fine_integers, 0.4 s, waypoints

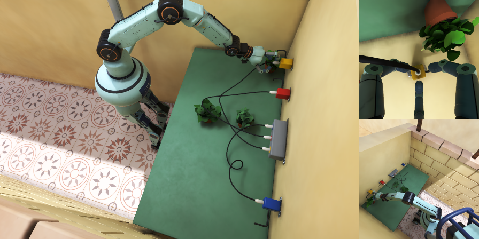R 774 189 147, 83 19 -52, 22 75 62, 42, tips 0 -29 133, 25 14 133, -25 15 133. Base. Camera 655 -669 1043, -26 42 -87, 95 28 -15
77406,18918,14746,6403,20819,6100,4223,0,-2918,13282,2507,1439,13287,-2530,1469,13264,0,0,0

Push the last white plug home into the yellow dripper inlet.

77597,18974,14746,5964,19996,5838,3175,0,-2318,13282,2007,1139,13287,-2116,1153,13265,27,-44,0
